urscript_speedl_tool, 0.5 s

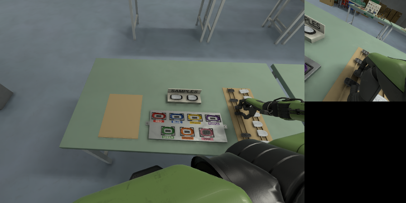R 495 657 350, -18 98 -6, -2 6 100, 16, tips 17 25 106, 17 68 108, 6 43 74, -10 40 65. Base. Camera 681, 0 84 54, 100 0 0

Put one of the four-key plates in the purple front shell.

speedl(in_tool([-0.003, 0.002, 0.019, -0.08, -0.13, 0.01]), a=5)
rq_move(214)
set_thumb([0.000, 0.000, 0.000])
set_index([0.000, 0.000, 0.000])
set_middle([0.000, 0.000, 0.000])
set_ring([0.000, 0.000, 0.000])
set_base([0.000, 0.000, 0.000])
